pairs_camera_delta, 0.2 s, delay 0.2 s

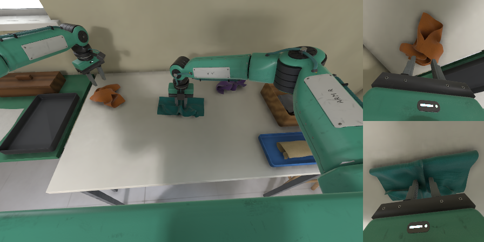R -2 -81 761, 0 60 80, 100 3 -2, 30. L -399 -197 732, 0 59 80, -54 68 -50, 42. Head -3 53. Camera 573, 0 -60 -80

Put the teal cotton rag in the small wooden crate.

R: position x=+0 y=+4 z=+3 rotation rx=-0.2 ry=-0.3 rz=+0.2 grip=-9 | L: position x=+0 y=+0 z=+0
